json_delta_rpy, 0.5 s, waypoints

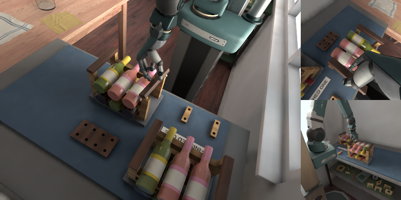R 458 36 1009, 11 60 -79, 15 -80 -58, 18, tips 15 24 124, 15 70 125, 7 44 74. Base. Camera 815 226 1427, -53 -27 -81, -61 78 13

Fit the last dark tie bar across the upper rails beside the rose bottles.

{"arm": {"position": {"x": -4.3, "y": -2.3, "z": -2.7}, "rotation": {"roll": 0.0, "pitch": 0.1, "yaw": 0.0}, "grip": 0.18, "thumb": {"thumb_x": 0.1, "thumb_y": -0.3, "thumb_z": 0.0}, "index": {"index_x": -0.1, "index_y": 0.2, "index_z": 0.8}, "middle": {"middle_x": 0.0, "middle_y": 0.1, "middle_z": 0.0}}, "base": {"forward": 0.5, "left": 0.0, "turn_left": 0.0}}
